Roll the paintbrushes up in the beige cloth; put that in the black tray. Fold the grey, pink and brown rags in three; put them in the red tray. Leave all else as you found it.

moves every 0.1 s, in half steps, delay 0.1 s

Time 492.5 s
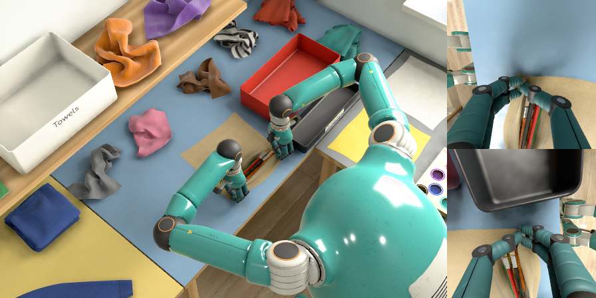C555 R532897529503600497566496425000t500495642i512506644m488505645e597836564 L494898488504600496424506565000t500505642i512493644m488494644e453839427

R498488501t500514493 L497486499i500511495
R499488503499498498500 L498488501
R499488503499498498500i500488495 L498488501
R497488504499496498500 L498488501499500498500
R496490505496496497500m500487494 L496488502
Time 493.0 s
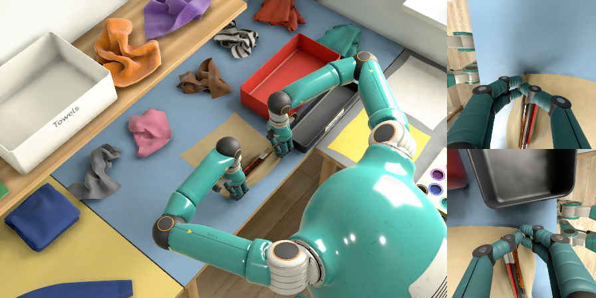C555 R532894530504600496568495427000t500495643i512506645m488505645e596834564 L494894488504600496424506565000t500505642i512493644m488494644e452837427

R496490505495498496500 L495490503496500497500
R494490506495498496500 L494490506495500496500
R494490506498496496500t500515492 L494492506
R494492506498496496500 L493492504498500496500
R494492506496498497500 L493492504495500496500
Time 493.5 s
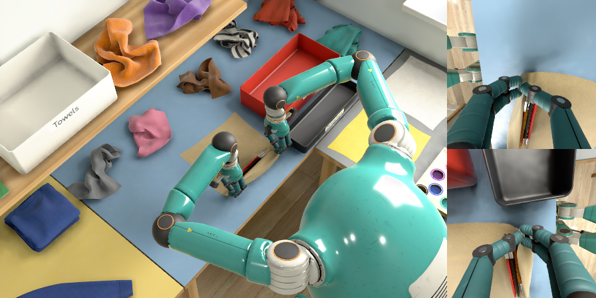C555 R531891531508600494570490429000t500495643i512506645m488505645e594833564 L492892489507600494425509565000t500505642i512493644m488494644e452836427

R494490506495498496500i500487494 L494490506495500496500
R495490507495496496500 L496490505495500496500
R494492506 L493490504
R492492507498498496500 L493492504498500496500
R494490506497498495500 L494492506497500495500
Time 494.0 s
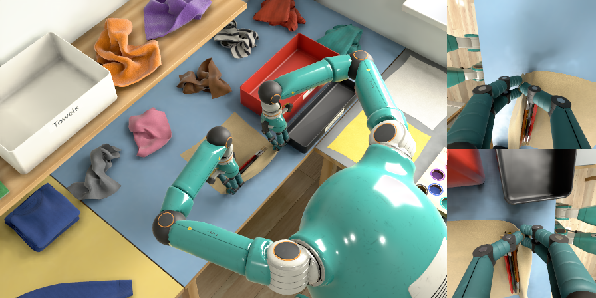C555 R529889532511599490571485431000t500495643i512506645m488505645e592833564 L491889491511599491425514565000t500505642i512493644m488494644e453835429

R496492505496498497500 L496494505
R497496504497498499500 L496494502497500499500
R499498503499498498500
hold
hold
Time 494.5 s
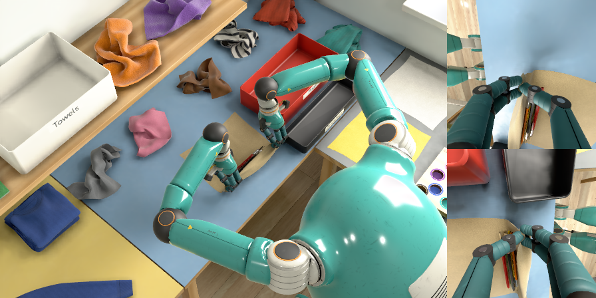C555 R528887533513598488572482433000t500495643i512506645m488505645e591832563 L490888491513598489426517564000t500505642i512493644m488494644e453834429

R500500500
hold
hold
hold
hold
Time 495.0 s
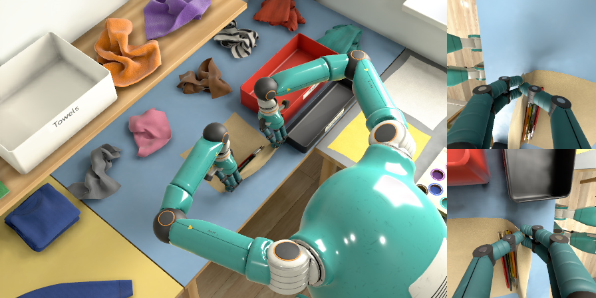C555 R528887533514598488572482433000t500495643i512506645m488505645e590832563 L490888491513598489425517564000t500505642i512493644m488494644e453834429

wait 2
R498500501 L496500502499500498500
R496500505499500498500 L496500505498500496500
R492500507496500497500 L493500508498500496500
R490500508495500496500 L491500509495500496500
R489500508495500496500 L490500508495500496500
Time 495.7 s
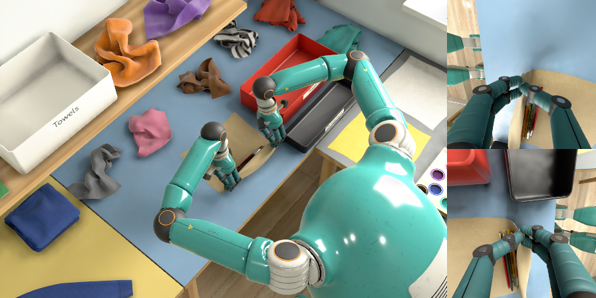C555 R527887534515598487572480433000t500495643i512506645m488505645e589833563 L489888492515598487426520564000t500505642i512493644m488494644e454834431

R487500509497500495500 L490500508495500496500
R489500508497500495500 L491500509497500495500
R489500508495500496500 L490500510497500495500
R489500508495500496500 L490500510495500496500
R490500510497500495500 L491500509495500496500
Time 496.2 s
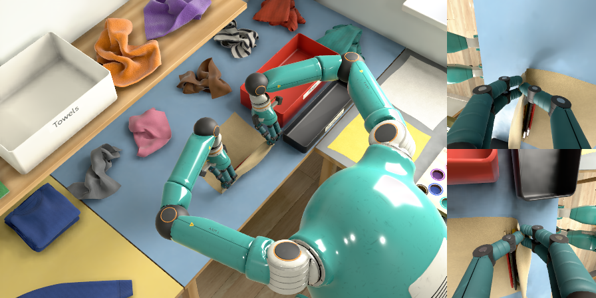C555 R524887536519597483570474434000t500495643i512506645m488505645e584833562 L486888495520597483427526563000t500505642i512493644m488494644e455835433

R490502510497500495500 L490502508495500496500
R489502508495500496500 L490502508497502495500
R490502508495500496500 L491504509497500495500
R490504508495500496500 L491504509495500496500
R490506508495498496500e484496495 L490506508495500496500
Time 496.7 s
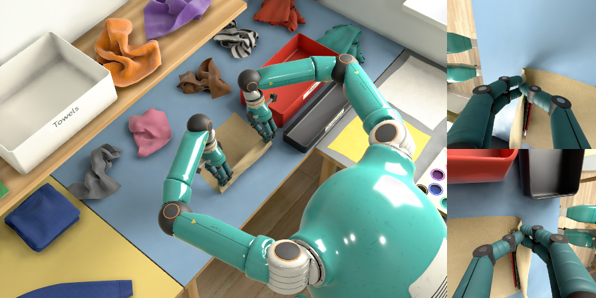C555 R521887539524595479569468435000t500495643i512506645m488505645e580834561 L484888497524595479428532562000t500505642i512493644m488494644e457835436

R490508508497498495500e486492496 L490506508495500496500
R490508508498500496500e485492497 L490508508495500496500m500510496
R490508508496500497500e485494497 L492508507498500496500
R490506508495498496500e485500494 L492508507498500496500
R490508508495498496500e483502493 L490508508495500496500t500486493i500511495
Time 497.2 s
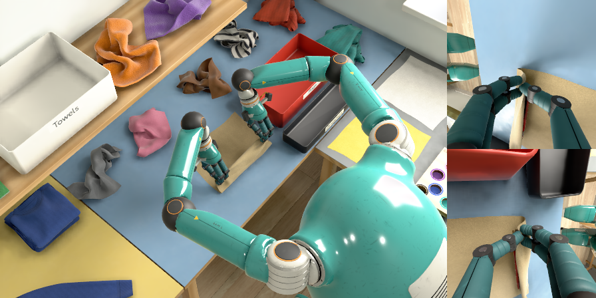C555 R519889541528593476568463437000t500495643i512506645m488505645e576833560 L481890499528593476430537561000t500505642i512493644m488495644e459836439

R490508508495500496500 L490508508495500496500
R491508509 L493508508495500496500
R494506506498500496500 L494506506i500512495
R496504505e486494496 L496504505499500498500m500511495
R496502502 Lt500486492
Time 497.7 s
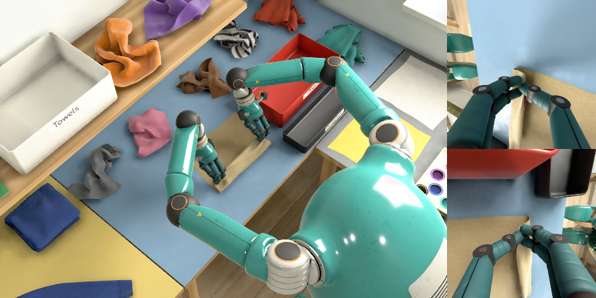C555 R517891543532591473567458439000t500495643i512506645m488505645e572833558 L479892501532591473431542559000t500505643i512493645m488494644e461837442

R498500501500500500500
hold
hold
hold
hold
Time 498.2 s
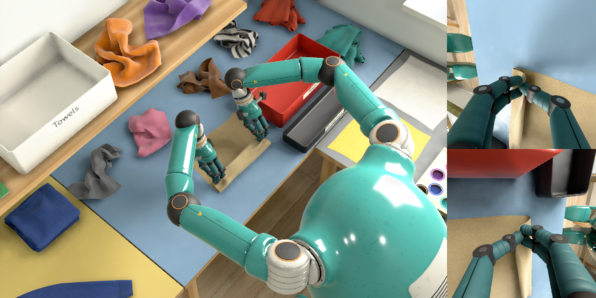C555 R516891543532591473567458439000t500495643i512506645m488505645e572833558 L479892501532591473431542559000t500505643i512493645m488495644e461837442

hold
R499502503 L498502501499500498500
R497504504499500498500 L496504502
R495506503 L495506503499500498500
R493506504497500499500 L493506504497500499500
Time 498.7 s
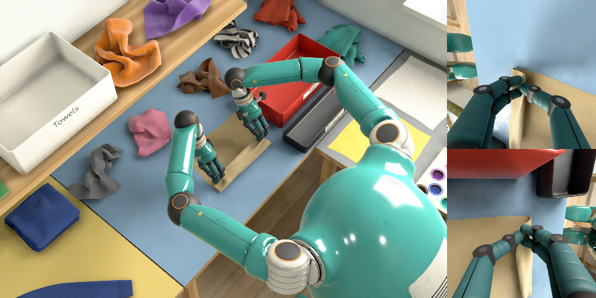C555 R516892543532590472567457439000t500495643i512506645m488505645e571833558 L479892501533590472432543559000t500505643i512493645m488495644e462837443

R494506506496500497500 L494506506496500497500
R494506506 L496506505
R494506506499498498500 L496508505499500498500
R496508505499498498500 L493508504499500498500
R495510503499500498500 L496508505
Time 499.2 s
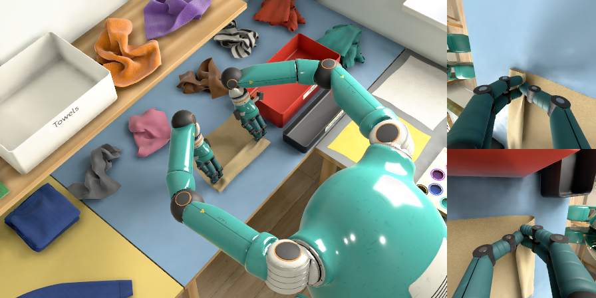C555 R515894545534589471566455440000t500495643i512506645m488505645e568834556 L477894502535589471433545558000t500505643i512493645m488495644e464838446

R495510503 L496508505499500498500t500485492
R497508504499500498500 L496510505
R497508504 L496510502497500499500
R496508502497500499500 L498508501
R498508501 L499506503i500512495
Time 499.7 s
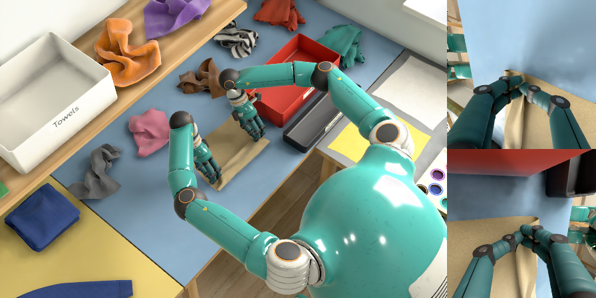C555 R513896546535588470566453441000t500495643i512506645m488505645e566836555 L476897503536588469433547557000t500505643i512493645m488495644e466838448

hold
Lm500511495
Li500513494
hold
hold
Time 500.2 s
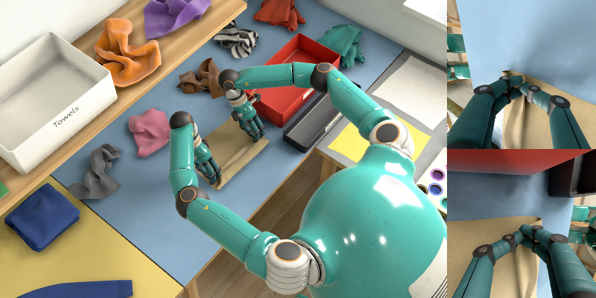C555 R513897546535588469566453441000t500495643i512506645m488505645e566836555 L476897504536588469433547558000t500505643i512494645m488495644e466839448

hold
hold
hold
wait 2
R498498501 L498498501i500512494
R498496501t500509495i500492496m500492496 L498496501t500491495i500508496m500506497
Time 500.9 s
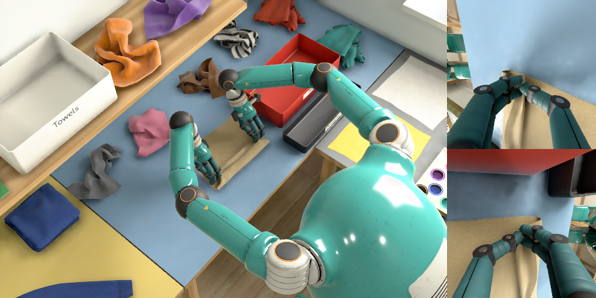C555 R513897546535588469566453441000t500495643i512506645m488505645e566836555 L476897504536588469433547558000t500505643i512494645m488495644e466838448

R498496501t500497500i500503500m500503500 L498496501t500503500i500498500m500497500
R498496501t500492502i500507501m500508501 L498496501t500509502i500493501m500492502
R498494501t500485503i500514502m500515502 L498494501t500516503i500487502m500486503
R498494501t500490503i500508502m500509502e496488500 L498494501t500510503i500492502m500491502
R499496503t500489501i500510501m500510501 L498494501t500510501i500490501m500490501
